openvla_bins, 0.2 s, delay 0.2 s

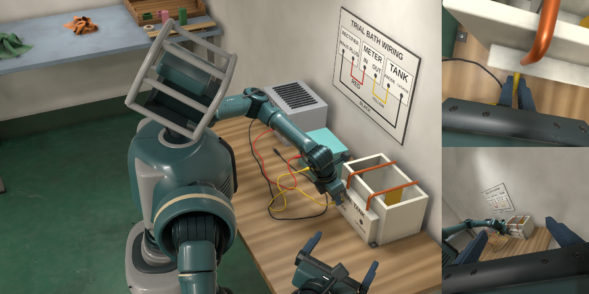R 243 209 1086, 53 -45 72, 84 42 -35, 110. L 371 169 1770, 37 66 65, 36 54 -76, 10. Base. Camera 1250, -2 -81 -59

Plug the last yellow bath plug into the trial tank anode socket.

128 128 128 128 128 128 255 127 127 127 128 127 127 53 128 128 128
